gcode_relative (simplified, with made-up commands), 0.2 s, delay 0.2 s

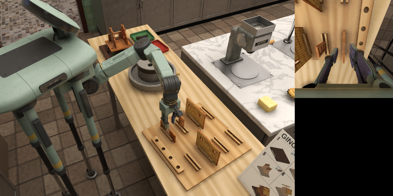R 335 -494 121, 0 0 -100, -96 26 0, 33. Base. Camera -289 -984 1045, 51 52 -69, 68 -73 -5

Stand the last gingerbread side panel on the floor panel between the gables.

G4 P0
